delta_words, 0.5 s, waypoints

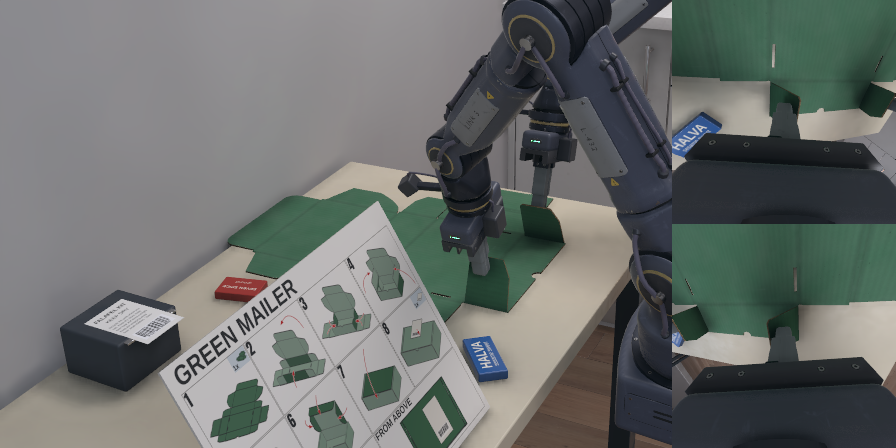R 281 766 1610, -16 95 -26, 48 30 83, 0. L 164 765 1415, 15 95 26, 49 -30 82, 0. Base. Camera 832, -3 44 90, 100 6 0

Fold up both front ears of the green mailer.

R left 18 down 44 near 30 tipnear 7 tipleft 4 open 1 L right 18 down 42 away 30 tipaway 7 tipright 4 B500500500
